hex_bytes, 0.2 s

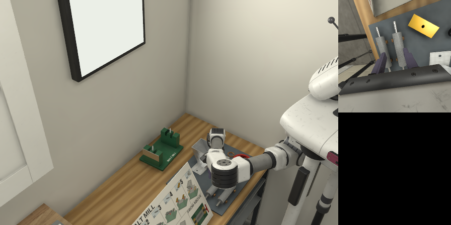R 232 1333 1198, 2 96 -26, -79 18 58, 46. Base. Camera 1432, 1 62 79, 100 -1 0

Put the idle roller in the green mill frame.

7BF8348BF80080080093F800800800
